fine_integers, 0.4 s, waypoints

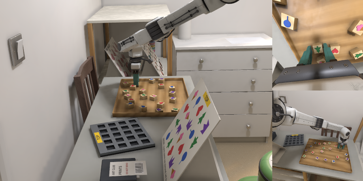R 756 -412 31, 0 0 -100, 0 100 0, 40. Base. Camera 612 1366 660, 8 -93 -36, -100 -7 -3
75603,-41181,3101,6,31374,-4,3993,0,0,0

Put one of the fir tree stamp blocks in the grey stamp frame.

75541,-41152,3060,3,31418,13,0,26,-14,-1
